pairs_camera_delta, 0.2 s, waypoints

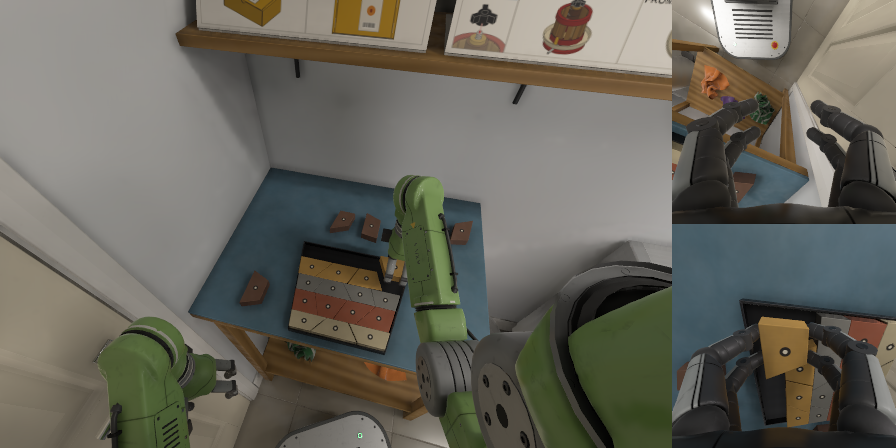R 155 112 760, -1 66 75, -25 73 -64, 46, tips 18 -30 146, 18 31 146, -18 32 146, -18 -30 146. L -251 327 588, 0 62 78, -96 22 -17, 58, tips 19 37 146, 18 -37 147, -18 -36 146, -18 37 147. Base. Camera 734, 0 -62 -79

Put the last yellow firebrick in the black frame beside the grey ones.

R: position x=+1 y=+6 z=+6 grip=-15 thumb thumb_x=+0 thumb_y=+20 thumb_z=-6 index index_x=+0 index_y=-29 index_z=-9 middle middle_x=+0 middle_y=-30 middle_z=-10 ring ring_x=+0 ring_y=+28 ring_z=-9 | L: position x=+0 y=+0 z=+0 rotation rx=+0.1 ry=+0.0 rz=+0.0 grip=+1 thumb thumb_x=+0 thumb_y=+0 thumb_z=+0 index index_x=+0 index_y=+0 index_z=+0 middle middle_x=+0 middle_y=+0 middle_z=+0 ring ring_x=+0 ring_y=+0 ring_z=+0 | base forward=+0 left=+0 turn_left=+0.0
